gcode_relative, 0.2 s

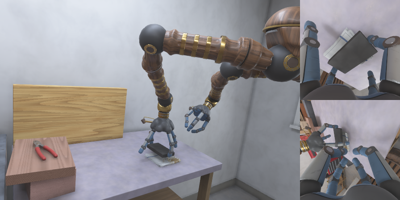R 609 71 1033, -5 73 -68, -70 -51 -49, 30, tips 0 -25 179, 25 0 179, 0 25 179, -25 0 179. L 591 311 940, -2 0 -100, 100 1 -2, 143, tips 0 82 179, 129 0 171, 0 -81 179, -116 0 177. Camera -236 1004 1385, 80 -57 -16, -56 -82 11

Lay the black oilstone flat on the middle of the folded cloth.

T1 G91 G1 X0.0 Y0.0 Z0.0 A0.0 B0.0 C0.0 S29.4
T2 G91 G1 X-3.9 Y0.4 Z-2.5 A0.0 B-0.2 C-0.3 S128.1
T2 M100 (thumb) 0.0 -1.0 0.0
T2 M100 (middle) 0.0 1.5 -0.5
